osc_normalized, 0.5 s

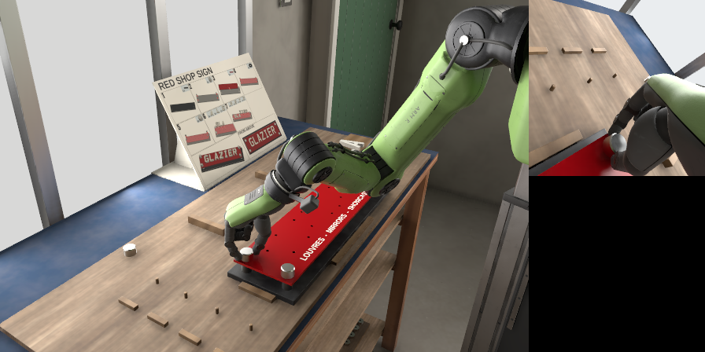R 442 -334 67, -5 -7 -100, 79 -61 0, 6, tips 5 32 124, 19 62 126, 6 45 69, -10 42 62. Base. Camera 834 242 579, -53 -71 -45, -80 60 1

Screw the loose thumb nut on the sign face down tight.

[0.000, 0.000, 0.000, 0.000, 0.000, 0.000, 0.67, 0.001, -0.090, 0.011, -0.002, 0.086, 0.014, 0.000, 0.000, 0.000, 0.000, 0.000, 0.000, 0.000, 0.000, 0.000]
